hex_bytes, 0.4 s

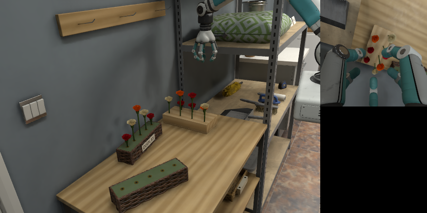R 221 345 1389, 0 100 1, -94 0 -35, 61, tips 0 -38 147, 37 -12 147, 23 31 146, -23 31 146, -37 -12 147. Base. Camera 744, -3 40 91, 100 8 0

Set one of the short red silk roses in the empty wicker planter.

80B7FE9EA8008008009C1800800800800800800800800800800800800800800800800800800
